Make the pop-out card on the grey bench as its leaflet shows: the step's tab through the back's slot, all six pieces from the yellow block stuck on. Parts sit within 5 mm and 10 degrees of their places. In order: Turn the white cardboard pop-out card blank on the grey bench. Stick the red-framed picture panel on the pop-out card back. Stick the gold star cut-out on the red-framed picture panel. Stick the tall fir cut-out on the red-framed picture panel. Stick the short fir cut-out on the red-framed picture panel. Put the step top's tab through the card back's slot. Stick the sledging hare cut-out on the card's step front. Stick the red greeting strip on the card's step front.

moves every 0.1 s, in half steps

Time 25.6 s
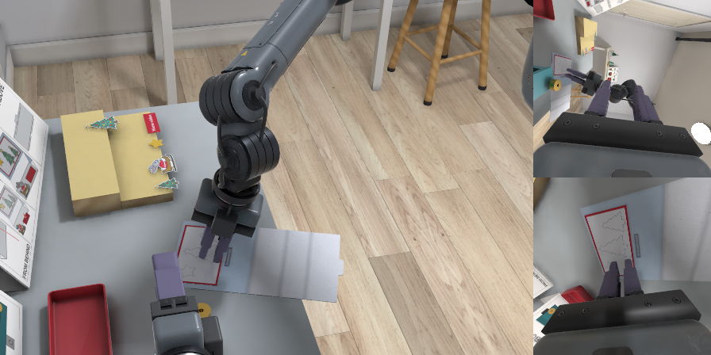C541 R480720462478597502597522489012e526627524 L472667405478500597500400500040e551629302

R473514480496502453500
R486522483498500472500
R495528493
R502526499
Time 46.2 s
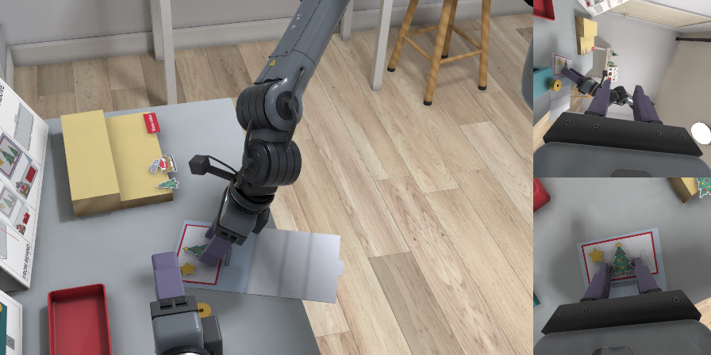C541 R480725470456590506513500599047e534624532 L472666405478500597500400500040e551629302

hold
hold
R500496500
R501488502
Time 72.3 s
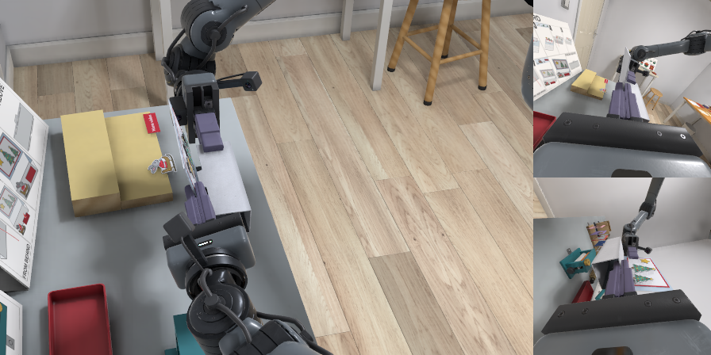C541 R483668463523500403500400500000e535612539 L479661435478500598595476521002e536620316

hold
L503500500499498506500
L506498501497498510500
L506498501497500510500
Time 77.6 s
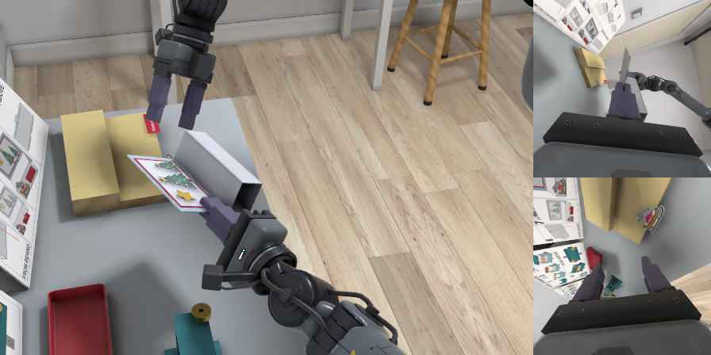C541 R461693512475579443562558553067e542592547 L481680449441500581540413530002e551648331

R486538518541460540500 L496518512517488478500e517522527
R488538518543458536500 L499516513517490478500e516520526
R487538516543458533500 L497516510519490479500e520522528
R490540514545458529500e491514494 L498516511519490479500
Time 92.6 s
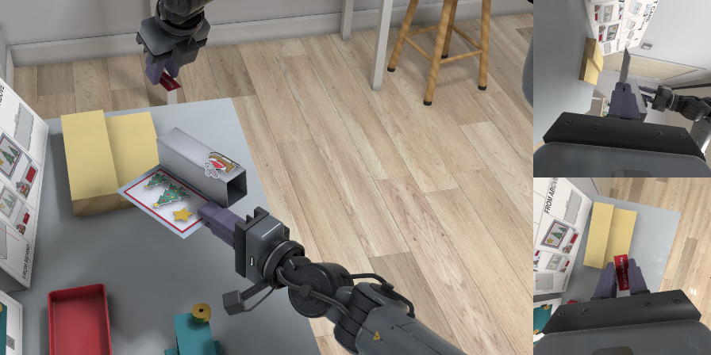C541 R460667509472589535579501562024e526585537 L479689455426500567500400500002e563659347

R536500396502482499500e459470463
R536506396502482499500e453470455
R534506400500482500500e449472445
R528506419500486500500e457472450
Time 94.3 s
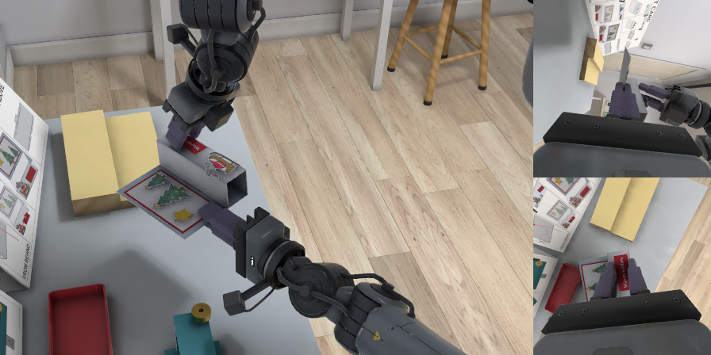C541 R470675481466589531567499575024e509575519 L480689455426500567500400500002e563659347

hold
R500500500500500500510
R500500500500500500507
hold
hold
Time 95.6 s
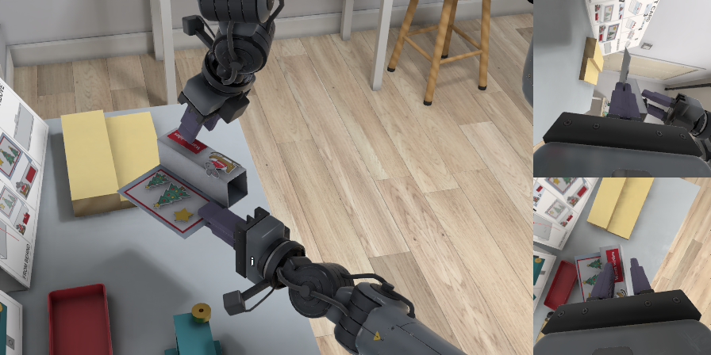C541 R475672481466589531567500575031e511574521 L480689455426500567500400500002e563659347

R507522503
R501514502
hold
hold
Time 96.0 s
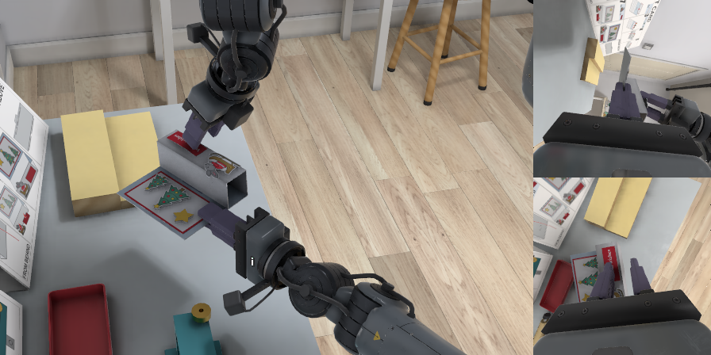C541 R477675481466589531567499575031e511576521 L480689455426501567499400501002e563659347

hold
R500494500
R498486501
R485488513
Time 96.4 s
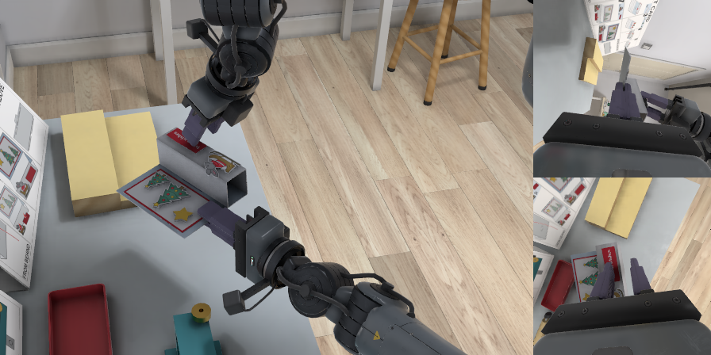C541 R476673482466589531567499575031e511575521 L480689455426500567500400500002e563659347

R475498523
R482510516
R493516505
R500512500
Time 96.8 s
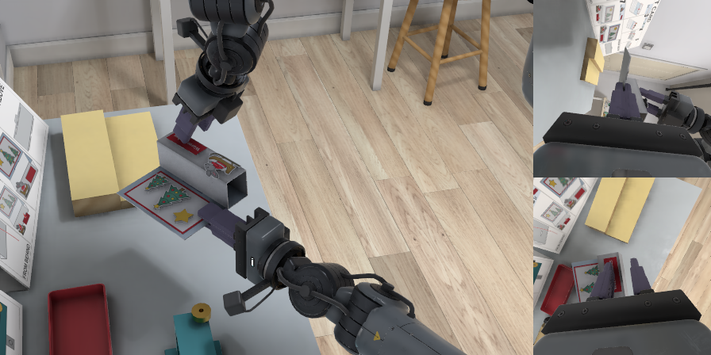C541 R473675485466589531567499575031e513576524 L480690455426501567499400501002e563659347

hold
hold
R500500500
R500492500e499488496
R498486501e502486499
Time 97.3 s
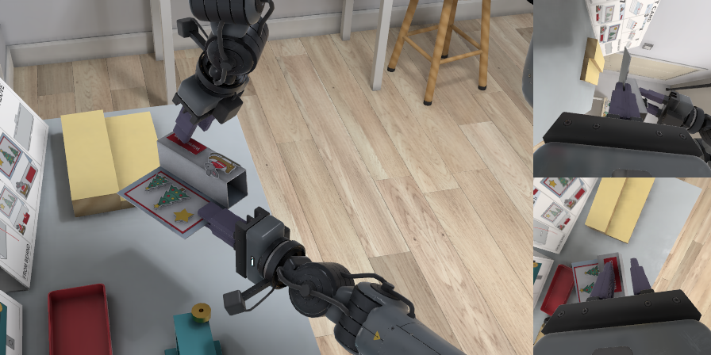C541 R473675485466589531567499575031e513575523 L480689455426501567500400500002e563659347

R486488512
R476498522
R481510518
R495516506
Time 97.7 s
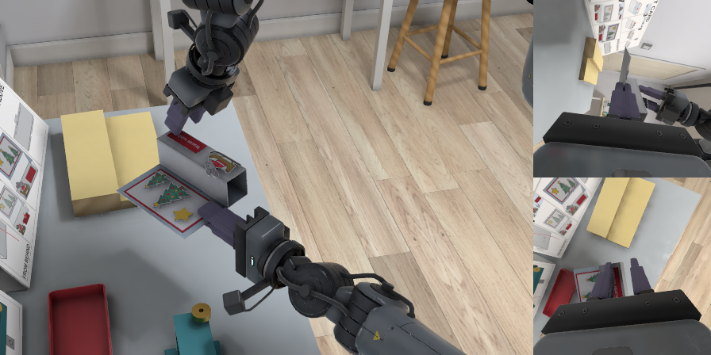C541 R469674488466589531567499575031e515576525 L480689455426500567500400500002e563659347

R500512500
hold
hold
hold
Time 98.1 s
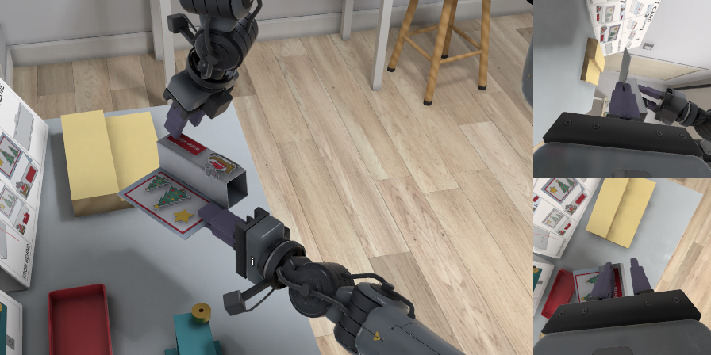C541 R469675488466589531567499575030e514576525 L480689455426501567499400501002e563659346

R500482500 L500498500497502507500
R497462510 L503500500489504513500
R483460542 L507506500479506519500
R473470576 L510508497472506527500
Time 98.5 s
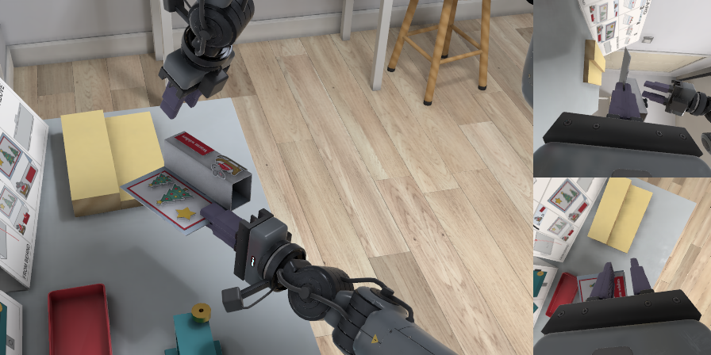C541 R467669495466589531567499575031e518575529 L481690455428500570512401512002e561658346

R466488593 L510508497469508532500
R463506597e551516545 L512508499467510533500
R463514597e547524538 L512508499466510534500
R465512596e543528533 L513508501467508536500
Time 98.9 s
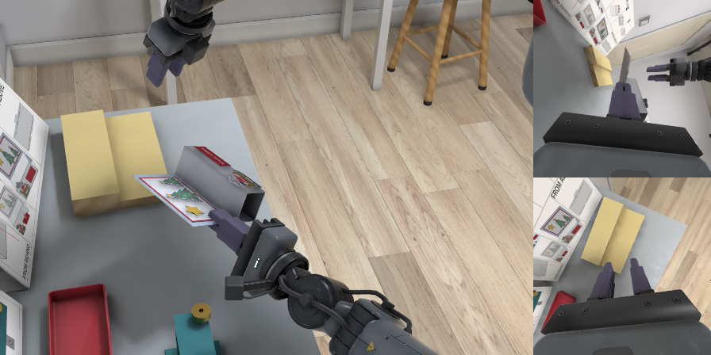C541 R459670516467589531567499574031e530579540 L483692454433500575538414534002e557655343

R472510579 L514508500469508536500
R481506553 L513506501469510536500
R489502525 L512506499469510536500
R496500508 L512508499471508538500
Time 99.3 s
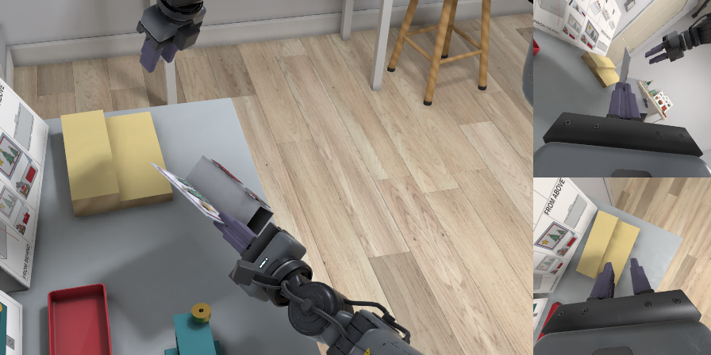C541 R455671526467589531567499575031e535582543 L486693454439500579562439548002e553651342

L513510501471508538500
L513508501471510538500
L510508500472510540500
L510508500473510541500
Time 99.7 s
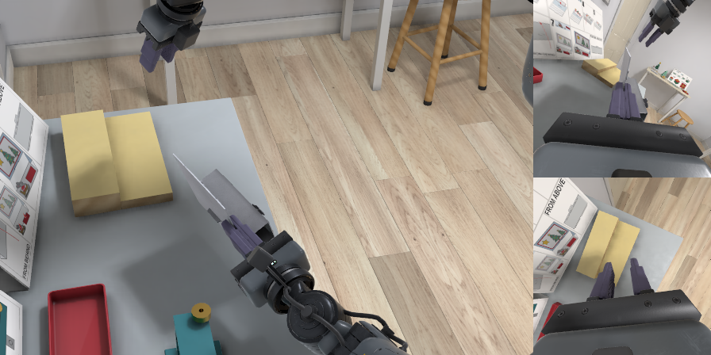C541 R455671526466589531567499575031e535582543 L489695454444500583578468553002e550648342

L513510501475508540500
L512516499477508536500e486490512
L512542499485506523500
L509564499494502512500
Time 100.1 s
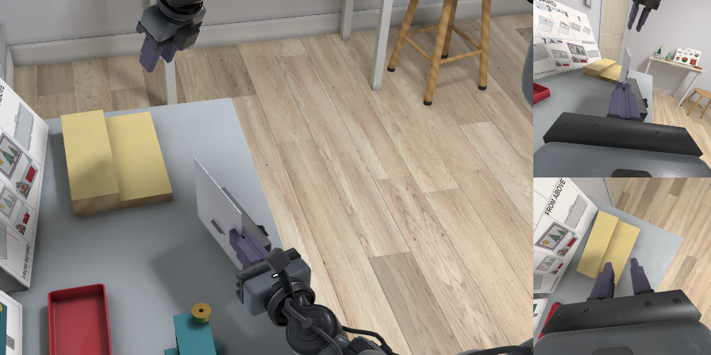C541 R455671526466589531567499575031e535582543 L491702454449500586586500551002e548648345

L510556500
L504532499
L497516500
L497510500
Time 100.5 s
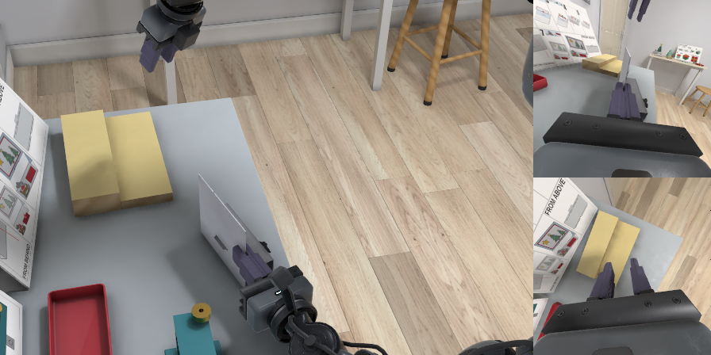C541 R455671526466589531567499575031e535582543 L492709454449500586586500551002e554653352

L501506502
hold
hold
L500500500500500500522
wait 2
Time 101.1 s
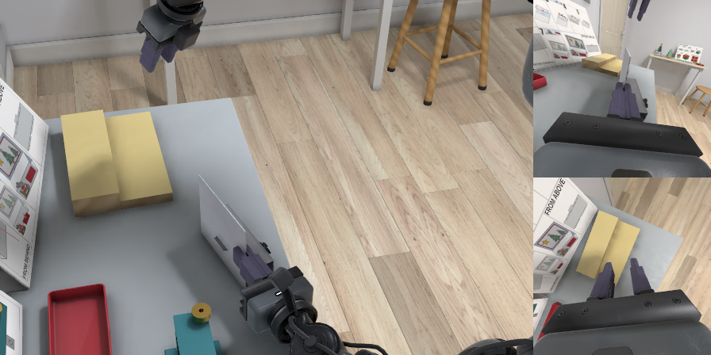C541 R455671526466589531567499575031e535582543 L492709454449500586586500551002e555653352

hold
hold
hold
L500500497
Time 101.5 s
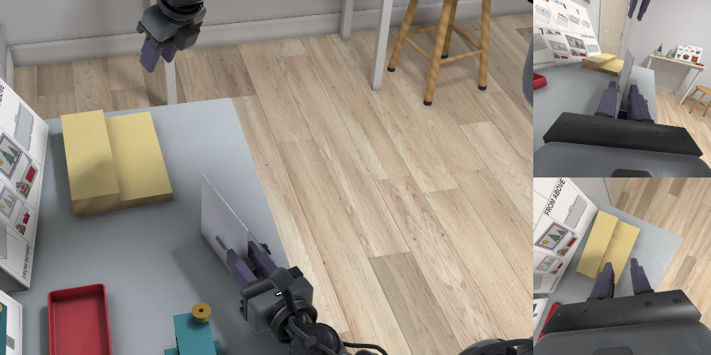C541 R455671526466589531567499575031e535582543 L492709454449500586586500551024e555653352

L510500483
L520498466
L529482448e492488420
L536458440e487476396
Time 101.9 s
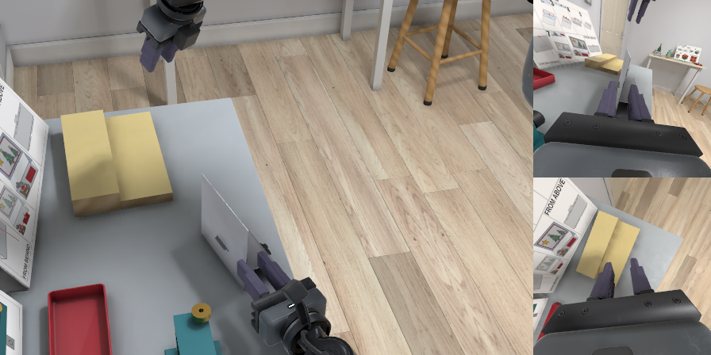C541 R455671526466589531567499575031e535582543 L497707446448500586586500552024e554652342

L531434446e491466394
L522420462e490460409
L515430477
L511452485
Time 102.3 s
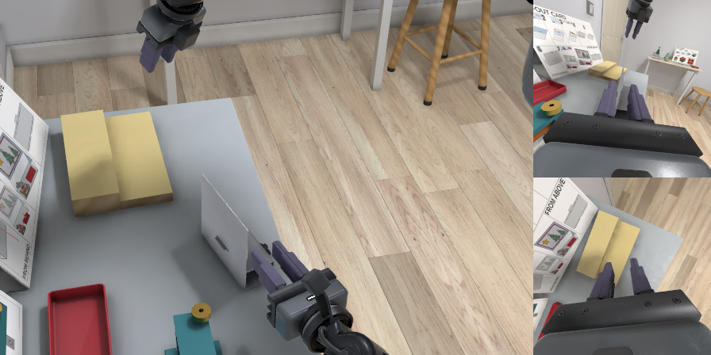C541 R455671526466589531567499575031e535582543 L501693438448500586586500552024e551644323

L507476493
hold
hold
hold
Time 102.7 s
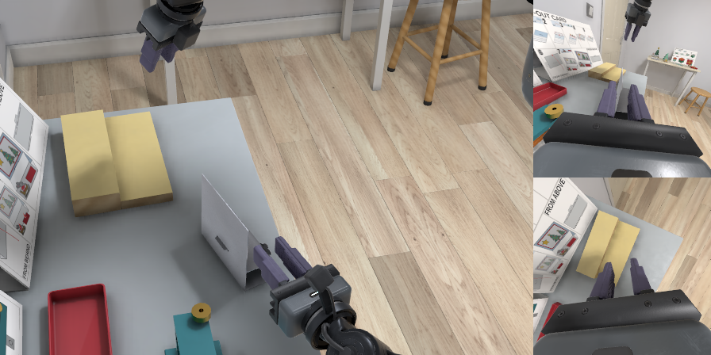C541 R455671526466589531567499575031e535582543 L502690437449500586586500551024e550643320

hold
hold
hold
hold
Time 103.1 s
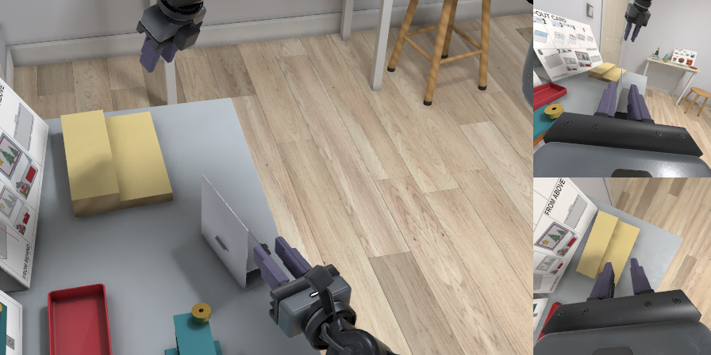C541 R455671526466589531567499575031e535582543 L502690437449500586586500551024e550643320

done
